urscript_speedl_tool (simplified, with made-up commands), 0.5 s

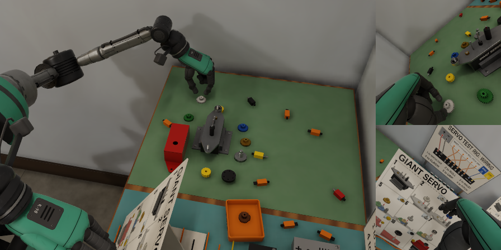R -179 592 300, 0 100 0, 98 0 -22, 96, tips 15 -12 123, 21 106 124, 4 106 125, -13 107 122, -28 104 102. L 30 809 915, 5 100 -1, -98 5 20, 6, tips 15 -31 124, 16 -62 125, 6 -43 74, -10 -40 66, -21 -39 60. Base. Camera 1645, -1 72 69, 100 1 0

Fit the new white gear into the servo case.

right: speedl(in_tool([0.000, 0.000, 0.000, 0.00, 0.00, 0.00]), a=5)
right: rq_move(0)
right: set_thumb([0.000, 0.000, 0.000])
right: set_index([0.000, 0.000, 0.000])
right: set_middle([0.000, 0.000, 0.000])
right: set_ring([0.000, 0.000, 0.000])
right: set_little([0.000, 0.000, 0.000])
left: speedl(in_tool([0.008, -0.006, 0.020, 0.00, 0.00, 0.00]), a=5)
left: rq_move(237)
left: set_thumb([0.000, 0.000, 0.000])
left: set_index([0.000, 0.000, 0.000])
left: set_middle([0.000, 0.000, 0.000])
left: set_ring([0.000, 0.000, 0.000])
left: set_little([0.000, 0.000, 0.000])
set_base([0.000, 0.000, 0.000])
